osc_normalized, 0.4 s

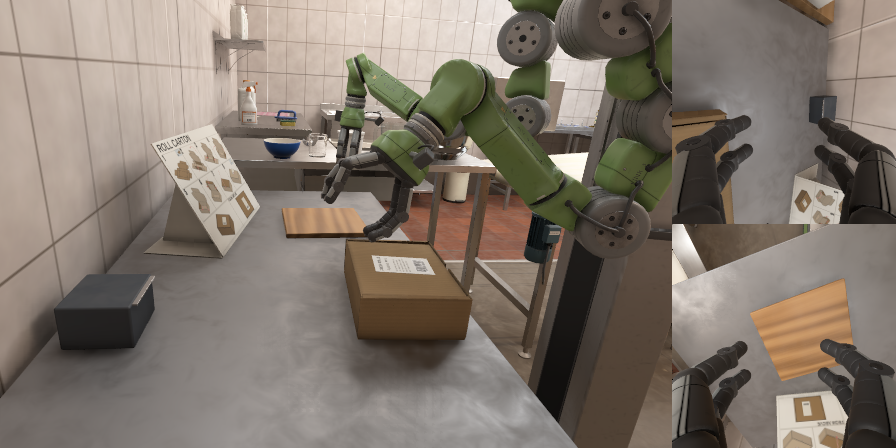R 493 -383 176, 8 0 -100, 0 100 0, 81, tips 18 -48 147, 18 49 147, -18 48 147, -18 -48 147. L 412 259 205, 59 26 -76, 75 16 64, 74, tips 18 45 146, 18 -45 147, -18 -45 146, -18 46 147. Base. Camera 359 892 404, 12 -94 -33, -99 -14 5

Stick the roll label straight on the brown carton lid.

done
